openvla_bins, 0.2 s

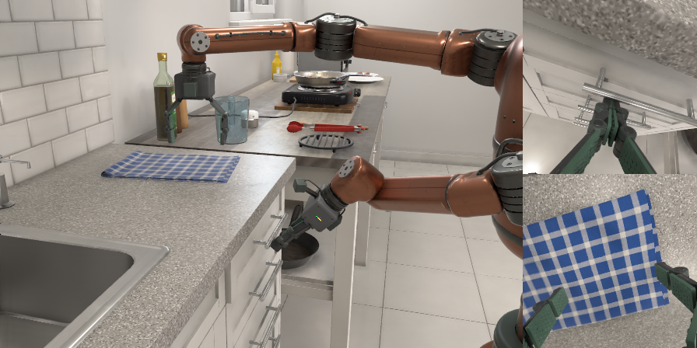R -173 -87 1315, 0 95 31, 99 4 -13, 130. L 42 167 1176, -63 60 50, 27 -43 86, 0. Camera 555, 0 -95 -31

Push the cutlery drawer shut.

128 128 128 128 128 128 241 124 127 129 128 128 129 0
